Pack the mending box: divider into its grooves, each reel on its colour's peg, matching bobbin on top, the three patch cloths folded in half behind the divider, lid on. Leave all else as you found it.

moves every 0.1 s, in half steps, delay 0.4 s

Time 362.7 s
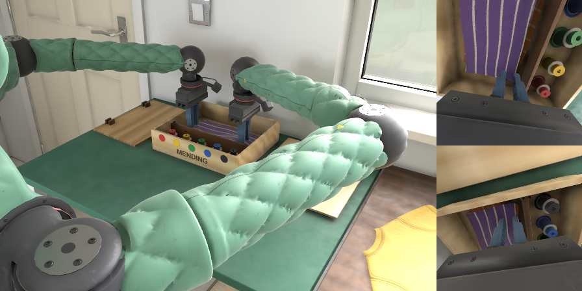C529 R519653531500600500447500415016e568586416 L479653557501600500447500415016e352591541

R497448499 L497448499e521476498
R496450500 L497450499e521478498
R497460499 L497458499e521480498
R498472501 L497476499e522492500
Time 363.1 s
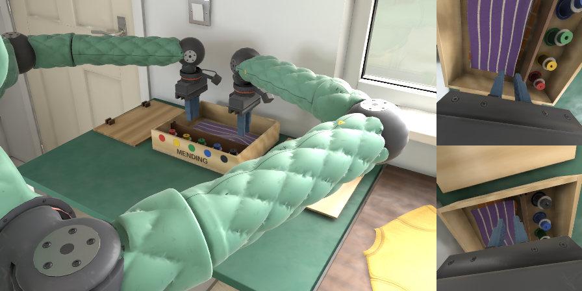C529 R519646531500600500447500415021e568583416 L479646557500600500447500415021e351588541

R498488501 L498488501
R496494500500500500503 L498496501500500500503
R497500499
R497500499
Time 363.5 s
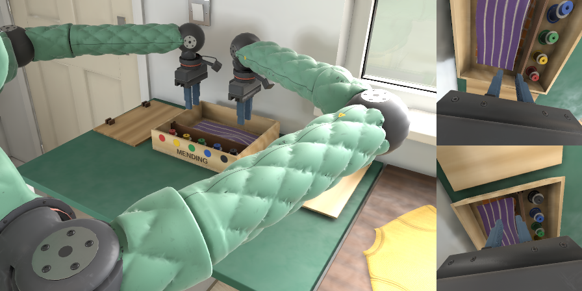C529 R519636531501600500447500415028e567578416 L479636557501600500447500415028e352583540

hold
hold
R502500495 L490496496
R511500491 L480494489500500500507
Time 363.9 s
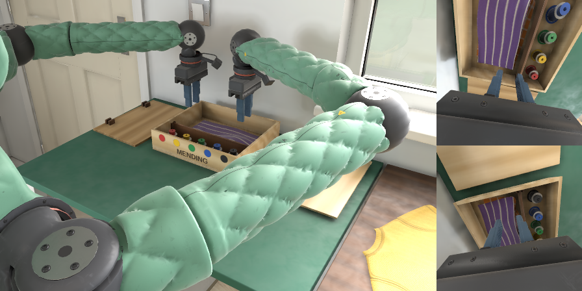C529 R519634531501600500447500415031e567577416 L479635557500600500447500415031e352583540

R526498480 L464488481
R539498473500500500504e524506464 L450484473500500500509
R548498465e529508455 L436480466
R554500462500500500506e530510453 L425478460500500500510
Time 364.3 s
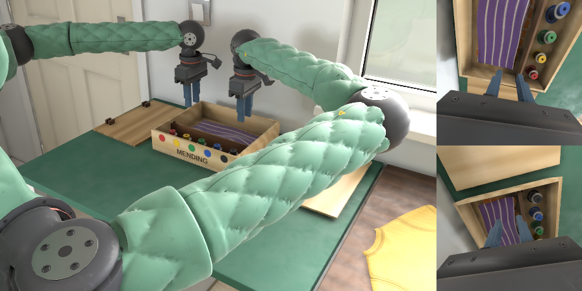C529 R519634531501600500447500415031e567577415 L478634557500600500447500415031e351583540

R555500462 L417476457
R557500461500502500503 L416476455497500499509e439492489
R555498462 L419476456e443492487
R559500460 L417476457498500501509e437494485
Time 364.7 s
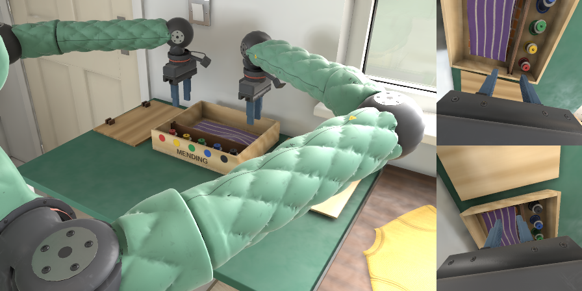C529 R527634525501600500447500415033e571577408 L469631552500600500447500415047e341582539

R557500461 L417476457e441494484
R557500459500500500504 L417476457500500500509
R555498460 L417476457
R557500461 L414476456498500501509
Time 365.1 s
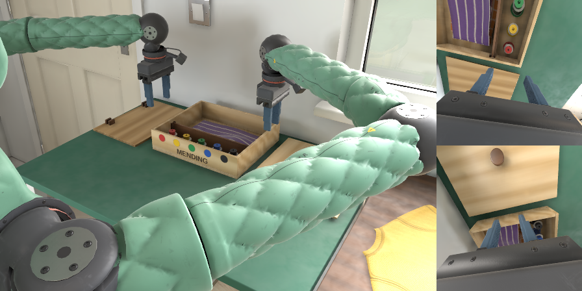C529 R539634517500600500446500416040e577578398 L452626543501600500447501415066e324580536

R553506465 L416474455
R543516469 L419476456498500501509e446498475
R535526475 L418476459e445494471
R525532483498500501503 L418476459500500500506
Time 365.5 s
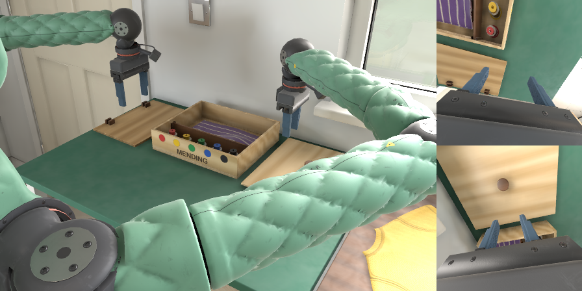C529 R552634509500600501446501416044e582579387 L435621534501600501447501415084e307580531

R513528490 L428480463
R507518495 L441484468
R503508497 L458488478
L473494487499500503500
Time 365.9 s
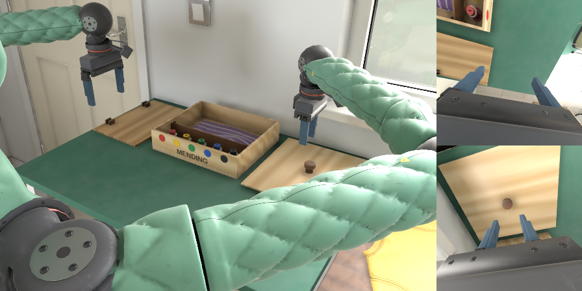C529 R562638502500600501446500416044e585582379 L418616525501600500447501415102e291580524

L486498493
L495498498
hold
hold
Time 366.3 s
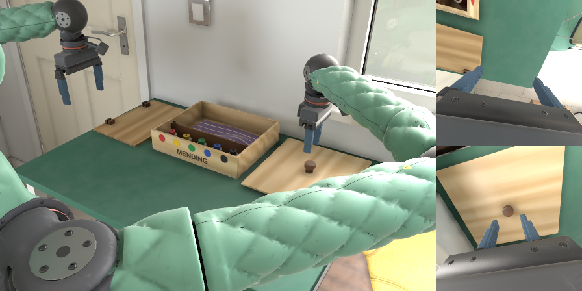C529 R564642501500600500446500416047e586584377 L406612518501600500447501415108e280581518

hold
hold
R497498499
hold
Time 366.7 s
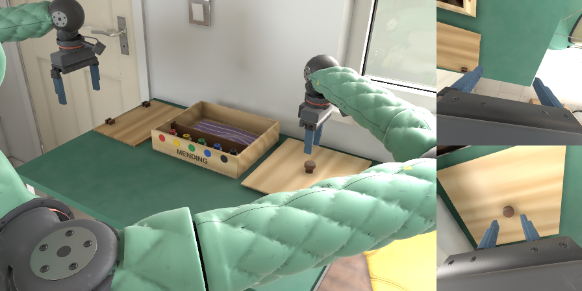C529 R564642501500600500446500416047e586584377 L404612518500600500447500415108e279582517

R497498499
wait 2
R497504499
R497512499
R497522499e501512502
R497530499e501512502
R497534499502500499500
R498534501
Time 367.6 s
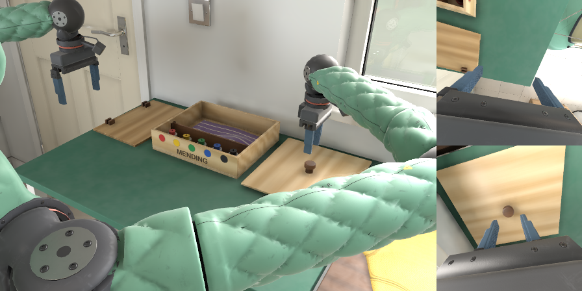C529 R564642501500600500446500416047e586584377 L404612518500600500447500415108e279582517

R498536501
R497534499
R497536499
R499532498
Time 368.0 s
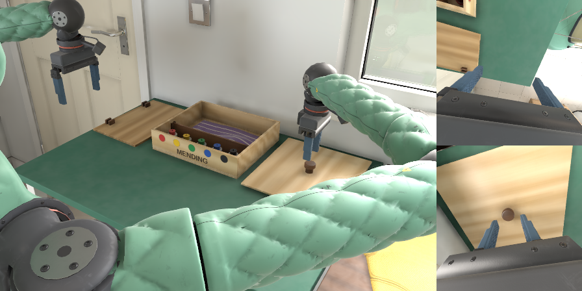C529 R564648500500600500446500416047e586586377 L404612518500600500447500415108e279582517

R497524499499498498500
R497516499
R498508501
hold
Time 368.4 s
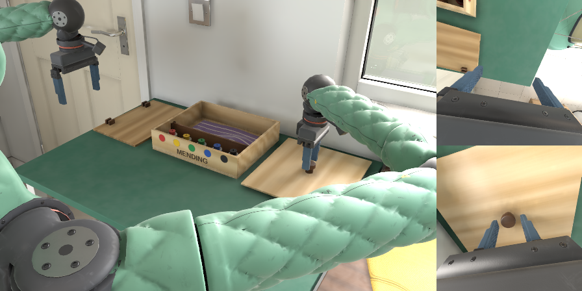C529 R564656501500600500446500416047e586589377 L404612518500600500447500415108e279582517

R497500499
hold
hold
hold
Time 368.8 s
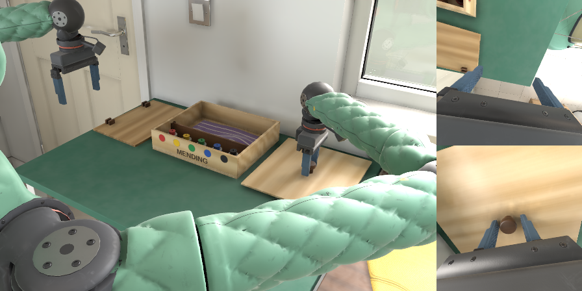C529 R565660501500600500447500415047e586591378 L404612518500600500447500415108e279582517

R497498499500500500460
R497498499500500500460
R498498501500500500460
R497498499500500500469
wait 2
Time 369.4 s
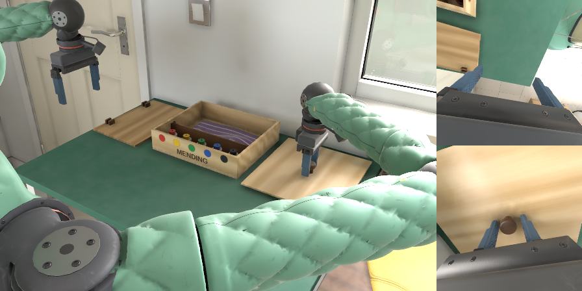C529 R564660500500600500447500415046e586591378 L404612518500600500447500415108e279582517

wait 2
R497496499
R497490499
R498480501
R496470500
R494462496
R492456492e500484496
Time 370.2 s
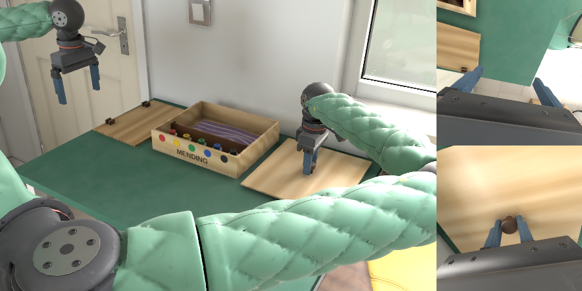C529 R565660500500600500447500415031e586591378 L404612518500600500447500415108e279582517

R488452486e502482488
R483454481e503482481
R482456477
R479454476
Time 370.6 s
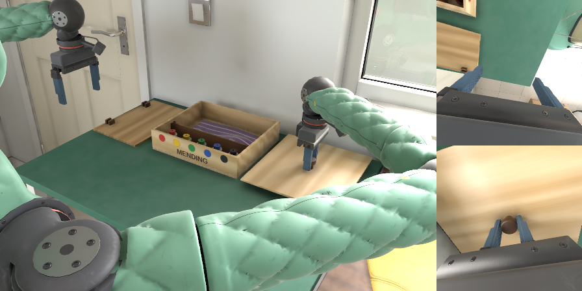C529 R564655500500600500447500415031e586589377 L404612518500600500447500415108e279582517

R475456478500496500500
R469458483500492500500
R463468494500484500500
R456480503500478500500
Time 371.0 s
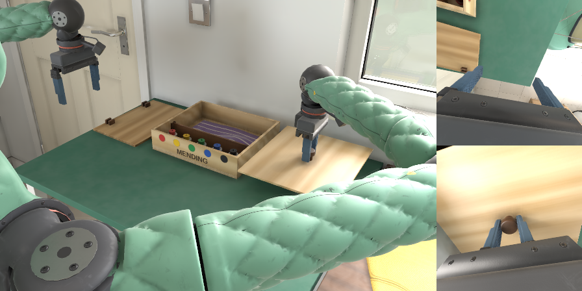C529 R562646497500600500447500415031e586584374 L404612518500600500447500415108e279582517

R455490512500474500500
R455494517500474500500
R455496517500474500500
R457496516500474500500
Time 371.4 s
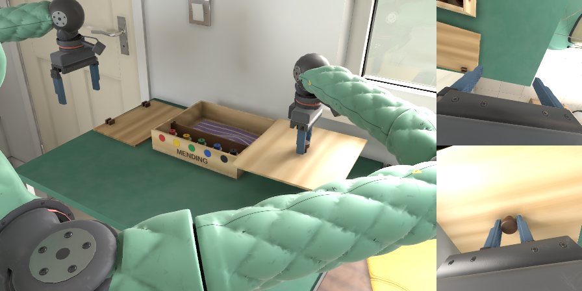C529 R556638493500600500453500412031e587582372 L404612518500600500447500415108e279582517

R457496516500474500500e493502525
R457496516500474500500e492502527
R457496516500474500500e491498525
R455498517500474500500
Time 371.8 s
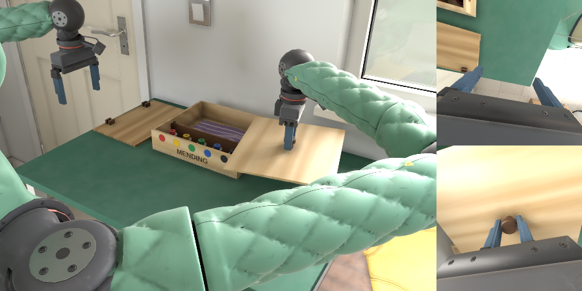C529 R547637497500600500470500405031e585581377 L404612518500600500447500415108e279582517

R456496519500474500500
R458496520500474500500
R460496523500474500500
R462498523500474500500
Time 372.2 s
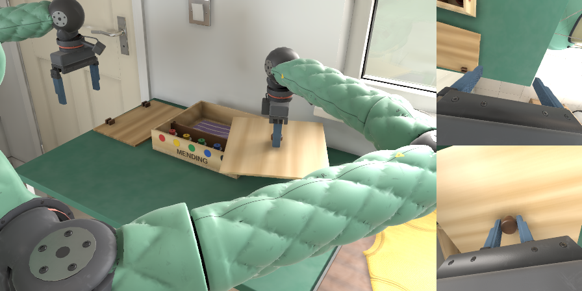C529 R538637500500600500489500401031e583580383 L404612518500600500447500415108e279582517

R461496525500474500500
R461496527502476499500
R460496530502476499500
R463496531500474500500
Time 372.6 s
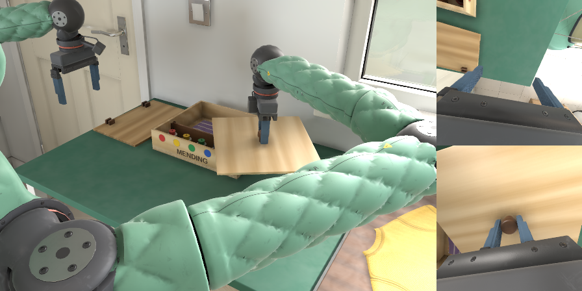C529 R530637505500600500509500400031e581580390 L404612518500600500447500415108e279582517

R463496535500472500500e480504541
R463498537500474500500e478502542
R464498539500474500500e477502542
R465498541500474500500
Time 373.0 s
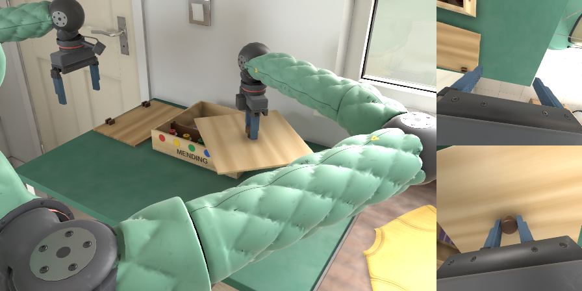C529 R522637510500600501528501404031e577581398 L404612518500600500447500415108e279582517

R467496544502474499500
R467496544502474499500
R469498545500474500500
R467498546500474500500
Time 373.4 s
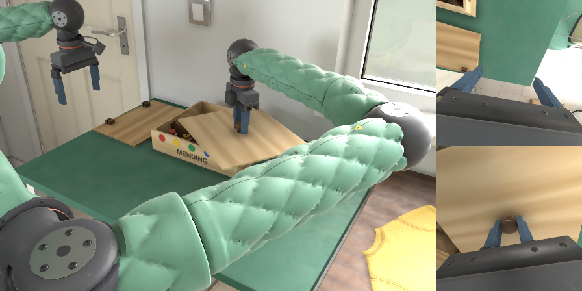C529 R515637518499600500547500412031e572581407 L404612518500600500447500415108e279582518

R467498546500474500500
R467496546502474499500
R467496546502474499500
R468496544502476499500
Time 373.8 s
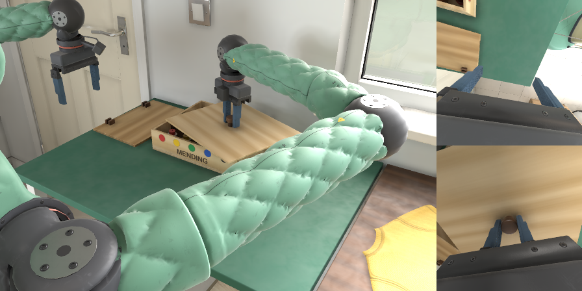C529 R509637528499600500563501422031e567581417 L404612518500600500447500415108e279582518

R472500538500480500500
R479506528500484500500
R487512516
R493514505
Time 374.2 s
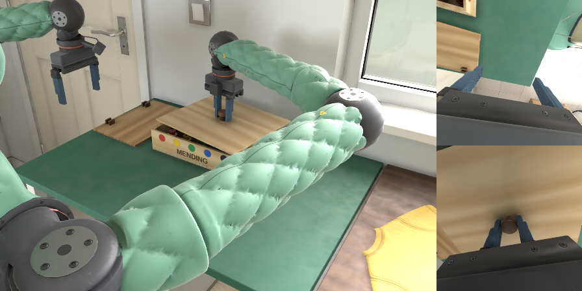C529 R503637538499600500577501436031e560582426 L404612518500600500447500415108e279581518

R497512499
R497508499499498498500
hold
hold
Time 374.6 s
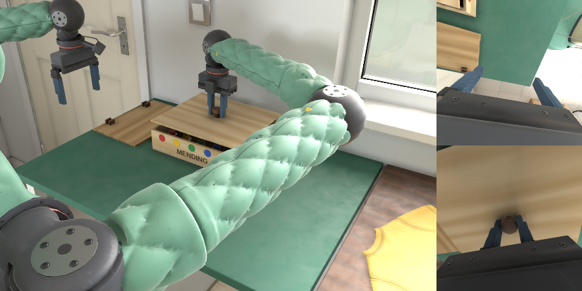C529 R499639544499600500584501446031e555584432 L404612518500600500447500415108e280581518

hold
hold
hold
hold
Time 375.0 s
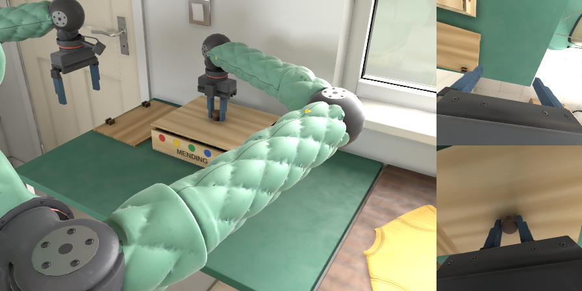C529 R498641545500600500585500447031e554585433 L404612518500600500447500415108e280581518

R497500499
R499504498
R499506498
R499506498
R497504499
R497504499
R497504499e500500500
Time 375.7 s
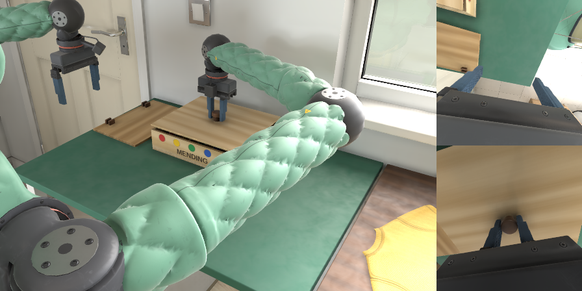C529 R499642544500600500585500447031e555585433 L404612518500600500447500415108e280581518

R497504499
R497504499
R497508499
hold
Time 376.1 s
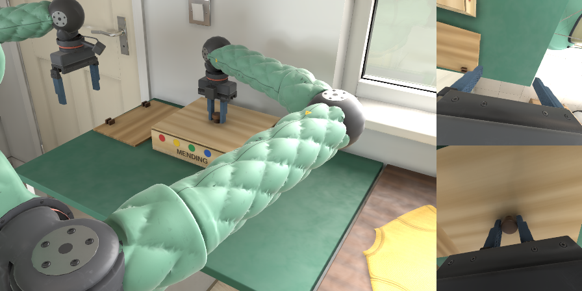C529 R499643544500600500585500447031e555586433 L404612518500600500447500415108e280581518

hold
R497502499
R497498499
R497496497
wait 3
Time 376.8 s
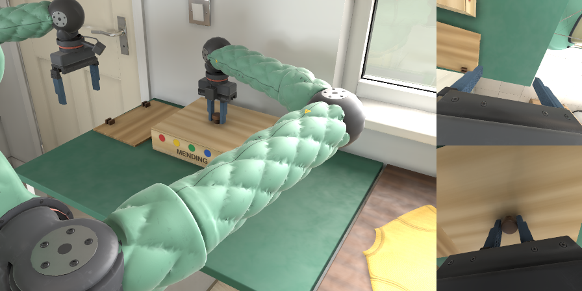C529 R499643544500600500585500447031e555585433 L404612518500600500447500415108e280581518

R497498499
R497502499502498499500
R497504499
hold
R497500499
hold
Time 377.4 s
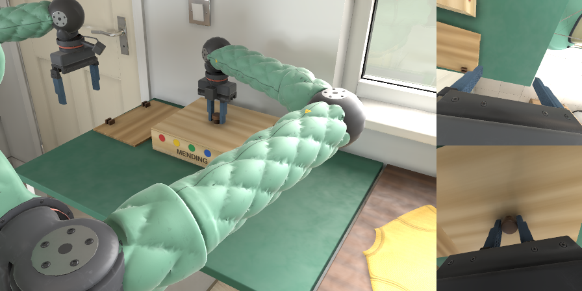C529 R498643544500600500585500447031e555585433 L404612518500600500447500415108e280581518

hold
R497500499
R497502499
R497504499
R497506499
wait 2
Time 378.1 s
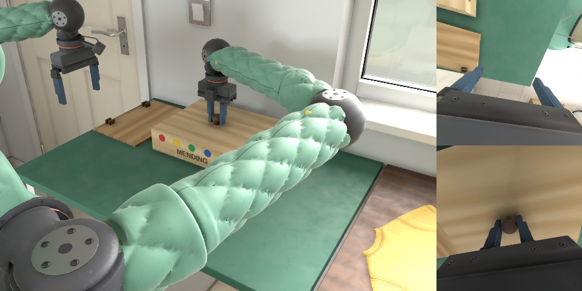C529 R499644544500600500585500447031e555586432 L404612518500600500447500415108e280581518

R497502499
R497500499500500500519
hold
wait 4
R499490498
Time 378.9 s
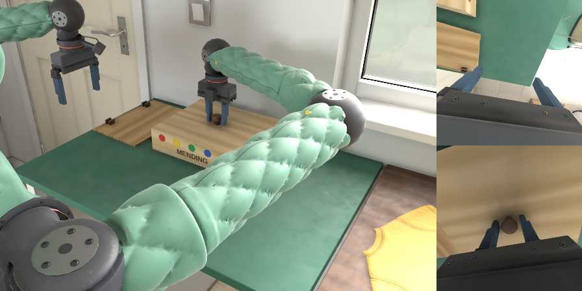C529 R498644544500600501585500447050e555586432 L404612518500600500447500415108e280581518

R499480498500500500508
R497466499
R497456499500500500515
R497448497
R500444489500500500508
R504444472
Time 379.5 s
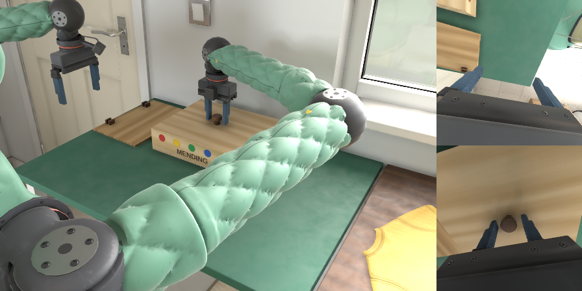C529 R499643544500600500585500447050e555585432 L404612518500600500447500415108e280581518

R510452452499500498504
R515466433
R518476419500500500504
R518482414
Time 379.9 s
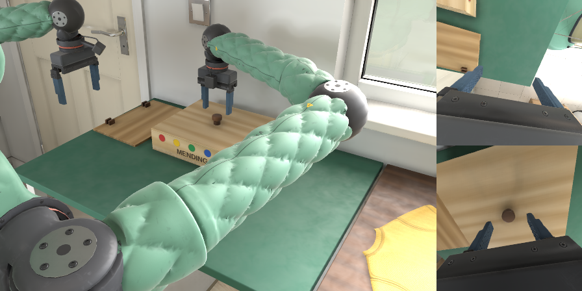C529 R499632543500600501585501447073e555580431 L404612518500600500447500415108e280581518

R519484412498500501504e549494430
R518486414
R519484410498500501505
R519484412
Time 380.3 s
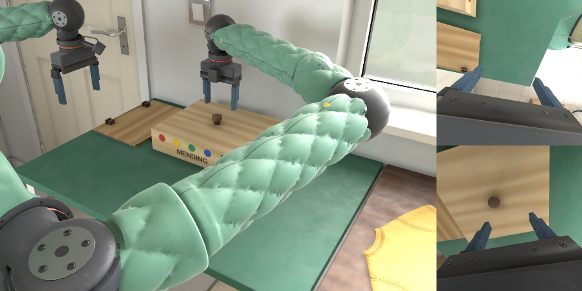C529 R502624530500600501585500447081e563576421 L404612518500600500447500415108e280581518

R519484412500500500504
R518486414
R519484412498500501504e534498421
R518484414
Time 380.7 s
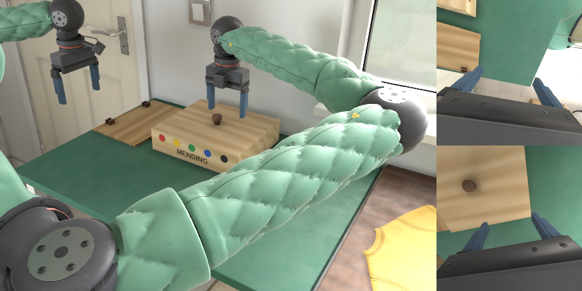C529 R506621512500600501585500447090e572574406 L404612518500600500447500415108e279581518

R519484412497500499504
R519484412
R518484414500500500504
R520484413
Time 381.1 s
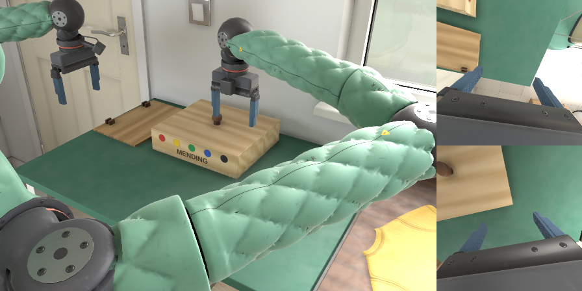C529 R511618494500600501585501447098e580574390 L405612518500600500447500415108e279581518

R519486416498500501503e520506413
R515488427e514502425
R510488442
R507492460
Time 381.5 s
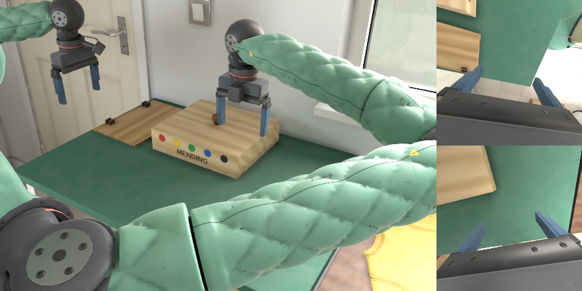C529 R515615475500600501585500447106e585574373 L404612518500600500447500415108e279582518

R504496474
R500498489
R498498496
hold
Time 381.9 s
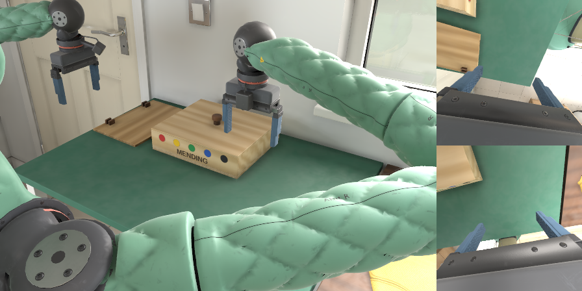C529 R519612460500600501585501447109e588574358 L404612518500600500447500415108e279582517

hold
hold
hold
hold
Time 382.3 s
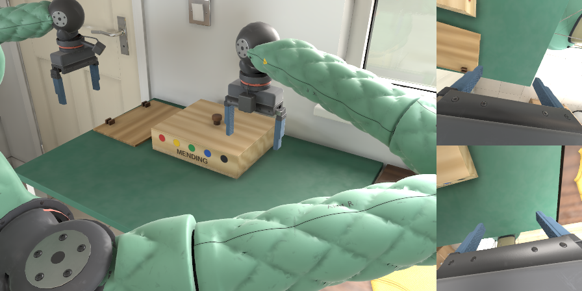C529 R520612457500600500585500447109e588574355 L404612518500600500447500415108e279582517

hold
hold
hold
hold
